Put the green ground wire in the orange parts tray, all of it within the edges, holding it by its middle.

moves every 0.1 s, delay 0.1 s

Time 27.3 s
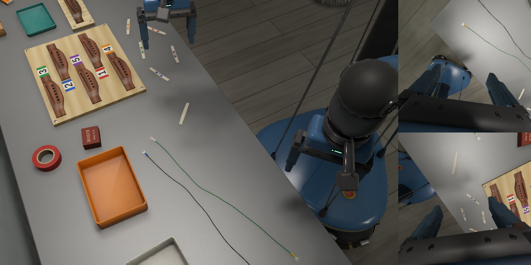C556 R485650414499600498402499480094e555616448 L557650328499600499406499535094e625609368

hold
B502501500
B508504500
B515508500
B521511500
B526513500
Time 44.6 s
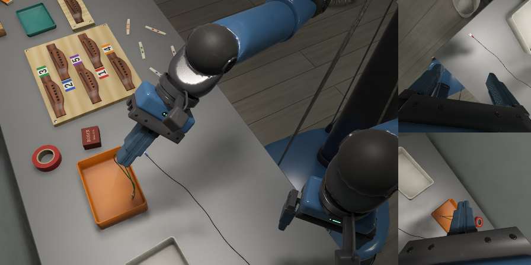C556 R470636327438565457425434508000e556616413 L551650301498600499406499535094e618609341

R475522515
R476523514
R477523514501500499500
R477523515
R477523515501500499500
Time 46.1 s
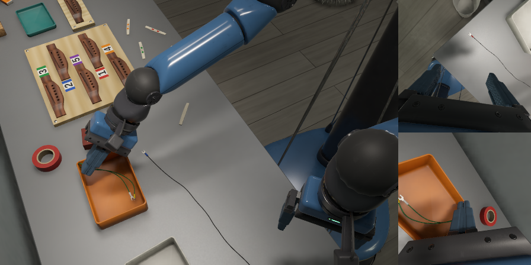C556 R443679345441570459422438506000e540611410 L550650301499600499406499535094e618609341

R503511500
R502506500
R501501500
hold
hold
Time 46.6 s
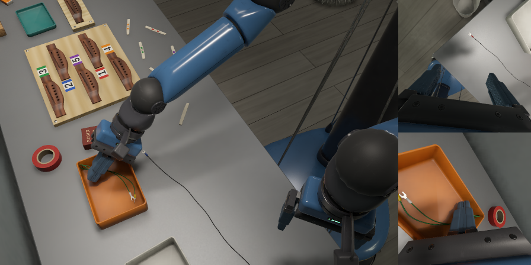C556 R444685344441570459422438506000e538610409 L550650301499600499406499535094e618609341

hold
hold
hold
hold
hold
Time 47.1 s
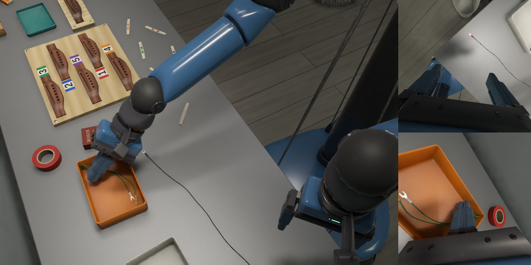C556 R444685344441570459422438506000e538610409 L550650301499600499406499535094e618609341

hold
hold
hold
hold
hold
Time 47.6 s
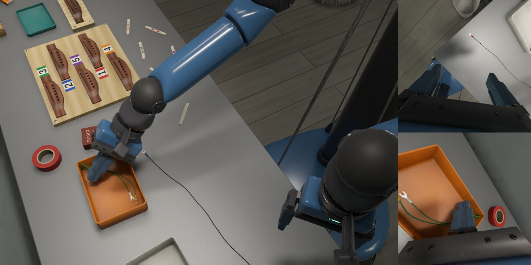C556 R444685344441570459422438506000e538610409 L550650301499600499406499535094e618609341

hold
hold
hold
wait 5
R500500500500500500518
hold
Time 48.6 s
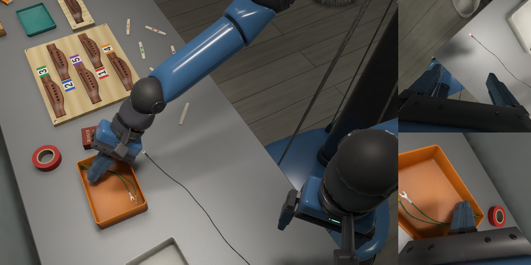C556 R444685344441570459422438506000e538610409 L550650301499600499406499535094e618609341

hold
hold
hold
hold
R500499500
R501493501
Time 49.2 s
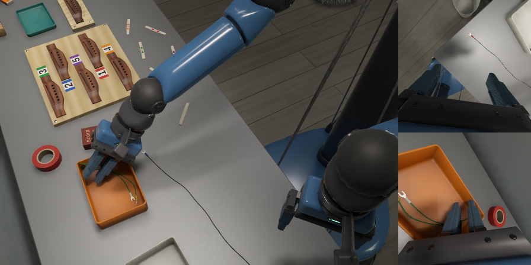C556 R444685344441570459422438506018e538610409 L550650301499600499406499535094e618609341

R502486502
R505476504
R508465506
R512460508
R515459510
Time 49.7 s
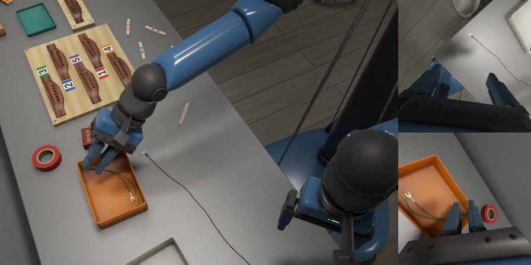C556 R446674346441570459422438506018e545613413 L550650301499600499406499535094e618609341

R515464510
R513472509
R509480507
R506487505
R503492503
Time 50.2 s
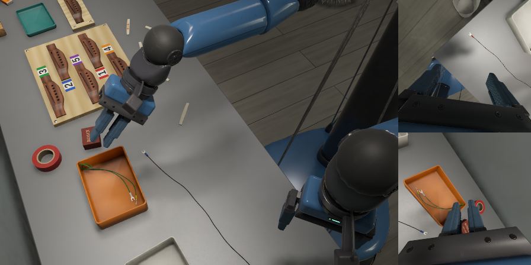C556 R453657351441570459422438506018e554617420 L551650301499600499406499535094e618609341

hold
R501500500
hold
hold
hold
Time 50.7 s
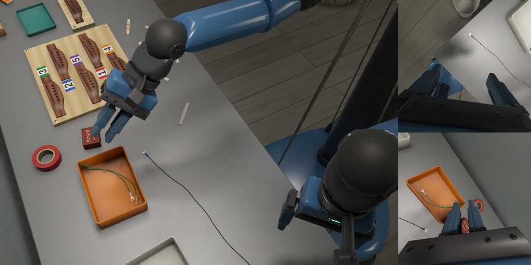C556 R454655352441570459422438506018e555617420 L550650301499600499406499535094e618609341

hold
hold
hold
hold
hold
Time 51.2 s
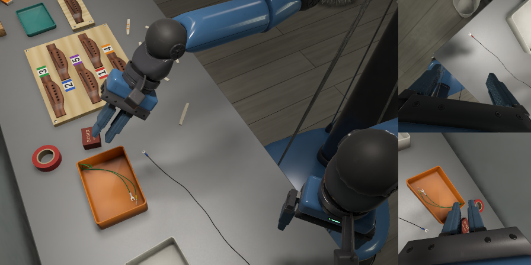C556 R454655352441570459422438506018e555617420 L550650301499600499406499535094e618609341

done
